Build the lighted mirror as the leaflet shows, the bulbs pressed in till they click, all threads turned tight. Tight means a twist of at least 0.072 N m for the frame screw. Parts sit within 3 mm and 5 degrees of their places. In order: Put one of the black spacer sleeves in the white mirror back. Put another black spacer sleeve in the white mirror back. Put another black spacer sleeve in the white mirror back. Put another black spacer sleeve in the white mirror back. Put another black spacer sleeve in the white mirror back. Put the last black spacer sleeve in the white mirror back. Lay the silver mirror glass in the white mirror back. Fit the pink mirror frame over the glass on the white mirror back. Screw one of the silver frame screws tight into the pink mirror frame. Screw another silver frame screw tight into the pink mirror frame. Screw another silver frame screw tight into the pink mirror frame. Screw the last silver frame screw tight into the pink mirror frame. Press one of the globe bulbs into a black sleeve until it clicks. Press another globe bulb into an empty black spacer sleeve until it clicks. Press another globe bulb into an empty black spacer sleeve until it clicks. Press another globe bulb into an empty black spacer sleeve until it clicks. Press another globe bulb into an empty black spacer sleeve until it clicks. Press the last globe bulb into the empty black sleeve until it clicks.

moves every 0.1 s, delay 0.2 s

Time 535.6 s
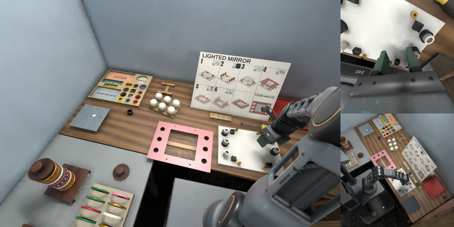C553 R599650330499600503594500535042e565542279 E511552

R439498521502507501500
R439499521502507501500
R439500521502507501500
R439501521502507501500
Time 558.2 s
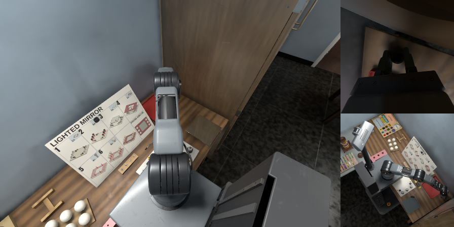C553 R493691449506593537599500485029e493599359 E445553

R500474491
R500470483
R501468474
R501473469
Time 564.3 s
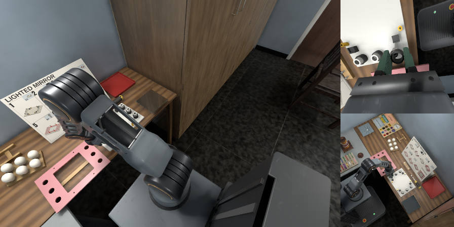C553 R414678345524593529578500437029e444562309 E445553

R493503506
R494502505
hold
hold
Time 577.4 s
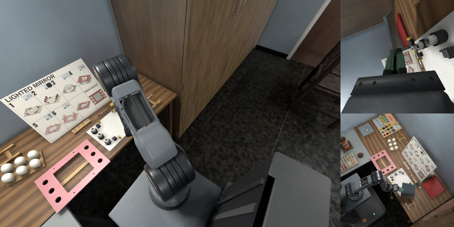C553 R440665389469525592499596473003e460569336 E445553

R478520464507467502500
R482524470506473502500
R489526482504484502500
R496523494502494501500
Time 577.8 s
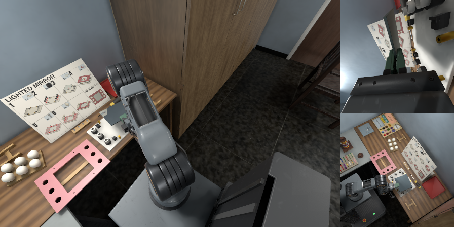C553 R430671372427515566506599485003e463579344 E445553

R500514500
R500505501501500500500
R500501500
hold
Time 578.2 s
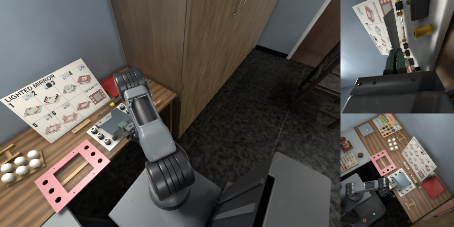C553 R427680367417512555507599488003e463590349 E445553

R500500500501500501500
R500501500501501502500
R500503500502502502500
R500503500
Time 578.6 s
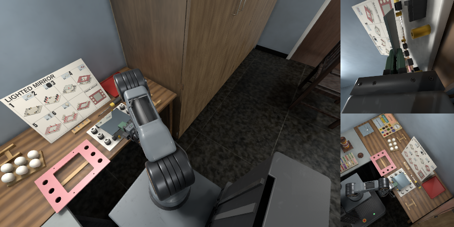C553 R427680367417512555507599489003e463590349 E445553

hold
hold
hold
R500500500
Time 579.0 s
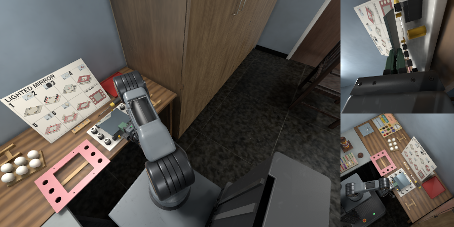C553 R427681367418510557506599490003e462593349 E445553

R499502499
R499504499
R500504500
R501503501
R502502503
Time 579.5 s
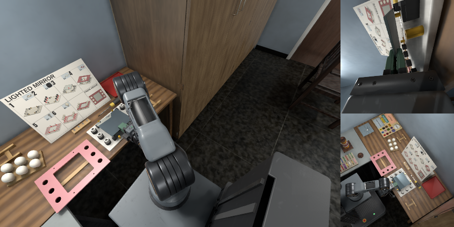C553 R427682367418510557506599490003e461594349 E445553

R502501504
R502501503502500500500
R500501501502500499500
R500501500502501498500
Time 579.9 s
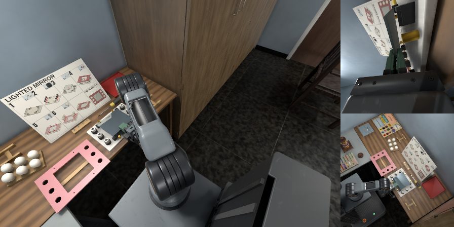C553 R427683368418510557506599491003e462595350 E445553

R499501500502501499500
R498501500
R497500500
R498500500500500500500
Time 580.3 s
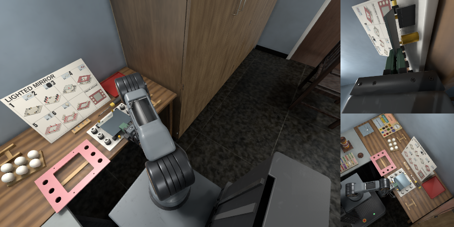C553 R427684368418510557508599494003e462596350 E445553

R498500500
hold
hold
R499500500500500500539
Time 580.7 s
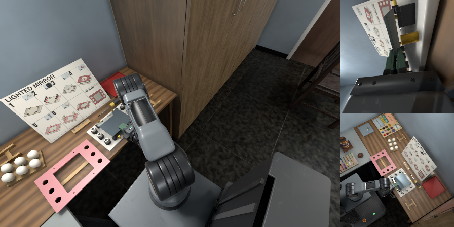C553 R426684368419510557508600494003e461596350 E445553

hold
hold
hold
hold
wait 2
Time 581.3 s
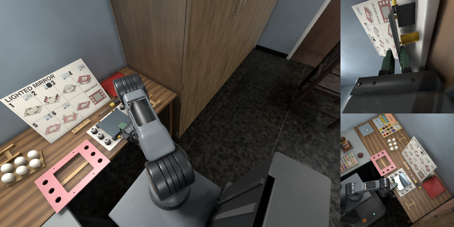C553 R426684368419510557508600494021e461596350 E445553

hold
hold
hold
R501500500
hold
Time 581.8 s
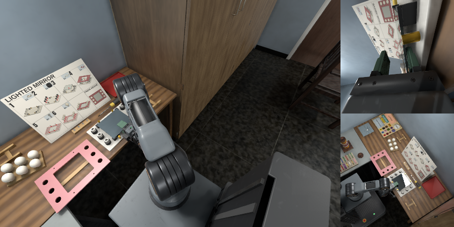C553 R426684368419510557508600494042e461596350 E445553

R503499498
R506499496
R509498494
R511499492
R512498492
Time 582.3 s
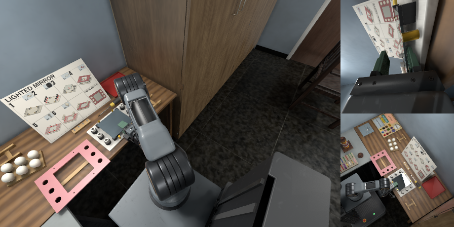C553 R428684367419510557508600494042e462595350 E445553

R511497492
R507491495
R502484496499499499503
R495480491496498496500
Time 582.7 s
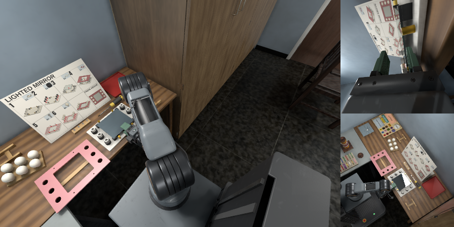C553 R432683364419510557508599494042e465595351 E445553

R489482482492496492500
R481490469487493485500
R477499459483491479500
R475504452481491474500
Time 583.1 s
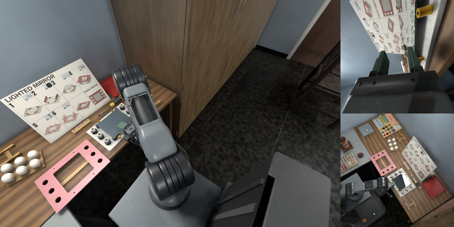C553 R430676359418521553517598486045e464584347 E445553

R474505449480491472500
R474505447480494470500
R476504447481497469500
R476503446482500469500
